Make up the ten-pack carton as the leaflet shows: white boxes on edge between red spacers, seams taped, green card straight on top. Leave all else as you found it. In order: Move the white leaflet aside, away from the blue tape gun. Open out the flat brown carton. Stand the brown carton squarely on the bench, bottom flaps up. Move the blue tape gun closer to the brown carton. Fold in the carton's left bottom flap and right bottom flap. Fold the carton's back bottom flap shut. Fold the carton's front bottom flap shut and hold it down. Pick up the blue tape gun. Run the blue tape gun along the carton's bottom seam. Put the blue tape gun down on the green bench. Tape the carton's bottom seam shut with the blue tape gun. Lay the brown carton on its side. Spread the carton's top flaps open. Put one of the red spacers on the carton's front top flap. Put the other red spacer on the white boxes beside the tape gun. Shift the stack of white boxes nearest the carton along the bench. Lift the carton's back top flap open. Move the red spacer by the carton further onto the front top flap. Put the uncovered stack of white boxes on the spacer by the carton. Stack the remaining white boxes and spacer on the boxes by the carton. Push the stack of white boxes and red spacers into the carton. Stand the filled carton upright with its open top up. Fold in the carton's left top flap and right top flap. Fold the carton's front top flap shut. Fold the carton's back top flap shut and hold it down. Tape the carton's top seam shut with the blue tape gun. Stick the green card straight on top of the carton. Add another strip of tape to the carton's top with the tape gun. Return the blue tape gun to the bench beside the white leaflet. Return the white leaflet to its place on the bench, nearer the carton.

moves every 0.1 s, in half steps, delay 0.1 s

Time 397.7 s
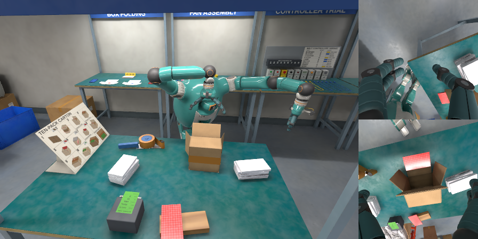C527 R537616502500600492596498472126t500400627i512600630m488600630e463565512 L661638493493599508443502418059t500539646i512462647m488462647e659591561

B554481499
B558480499
B559480500
B557480500
B551482500
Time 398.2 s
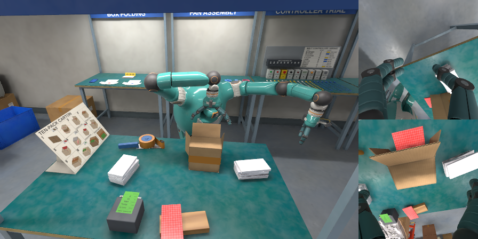C527 R538616469500600493596498472126t500400627i512600630m488600630e463565481 L662639460493599508443502418059t500539646i512462647m488462647e660591529

B544485499
B535488499
B524492500
B512496500
hold
